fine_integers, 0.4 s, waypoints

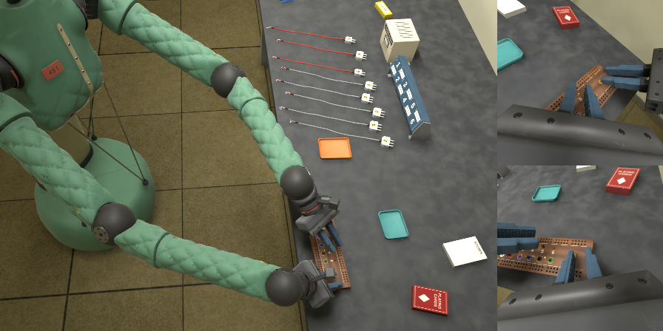R 1170 -171 831, 45 62 -64, 81 -59 0, 20. L 1131 -89 858, 72 -23 -65, -30 -95 0, 17. Camera 1191 -701 2075, -27 49 -83, 88 48 1
117009,-17118,83121,-22621,-11569,-10641,1968,113122,-8937,85769,27159,-4235,12411,1684

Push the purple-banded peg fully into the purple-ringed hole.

117026,-17098,82400,-22711,-11583,-10512,1968,113156,-8966,84788,27161,-4232,12403,1684
